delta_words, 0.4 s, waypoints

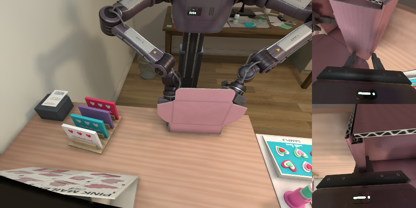R 53 629 498, -3 86 -51, 100 0 -6, 9. L 270 566 481, -48 69 -54, 85 52 -9, 48. Base. Camera 1498, -1 71 71, 100 2 0

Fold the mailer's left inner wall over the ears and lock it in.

R left 2 down 12 away 3 tipnear 1 ccw 1 close 9 L left 9 down 12 tipnear 1 tipright 18 B500500500
